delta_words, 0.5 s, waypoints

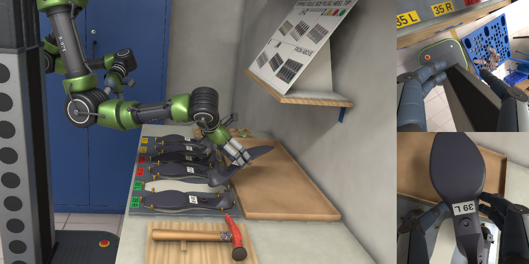R 156 411 936, 66 74 10, 39 -23 -89, 53, tips 0 -35 145, 12 36 146, -12 34 146. L -292 389 1231, 1 91 -42, -35 -39 -85, 58, tips 0 39 146, 12 -37 147, -12 -37 147. Base. Camera 1321, 3 33 94, 100 -9 0

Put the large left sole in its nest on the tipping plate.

R left 32 down 1 near 2 tipnear 23 ccw 29 tipright 13 close 15t500515497i500483497m500491499 L right 0 close 1t500500500i500499500m500500500 B500500500
